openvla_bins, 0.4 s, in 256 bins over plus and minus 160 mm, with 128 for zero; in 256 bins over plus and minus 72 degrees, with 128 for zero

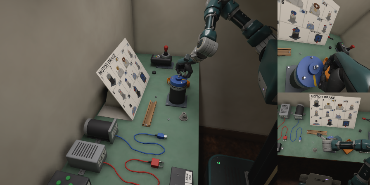R 232 -83 1012, 4 81 59, -59 -46 67, 3, tips 17 33 106, 18 58 108, 7 44 69, -10 41 62, -22 40 56. Base. Camera 682, -4 -80 -59

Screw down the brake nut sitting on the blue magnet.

127 129 127 124 61 78 0 129 131 128 128 124 128 127 128 132 128 127 131 128 127 132 128 128 128
